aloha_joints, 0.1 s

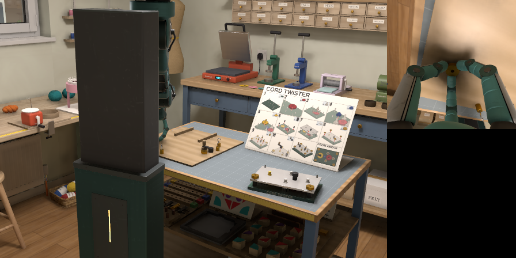R joints -22 39 50 31 -62 127, 572 254 25, 0 0 -100, -38 -92 0, 21, tips 0 -17 153, 17 10 152, -17 10 152. Torso joints 767. Base. Camera -1104 -643 651, 88 37 -29, 40 -92 2
[-0.388, 0.674, 0.877, 0.538, -1.083, 2.210, 0.14, 0.000, -0.017, 0.153, 0.017, 0.010, 0.152, -0.017, 0.010, 0.152, 0.767, 0.000, 0.000, 0.000]

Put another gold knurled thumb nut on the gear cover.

[-0.388, 0.671, 0.903, 0.532, -1.102, 2.222, 0.03, 0.000, -0.003, 0.146, 0.001, 0.001, 0.143, -0.001, 0.000, 0.143, 0.767, 0.000, 0.000, 0.000]
